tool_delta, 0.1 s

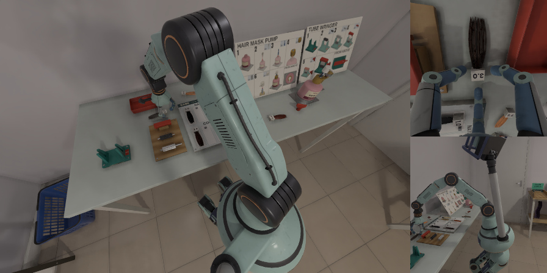R -223 574 518, -8 99 11, 10 -10 99, 51, tips 0 -34 147, 29 17 147, -29 16 147. Base. Camera 598, 0 86 52, 100 0 0

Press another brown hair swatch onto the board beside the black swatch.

R500499504500500500501t500500500i500500500m500500500 B500500500
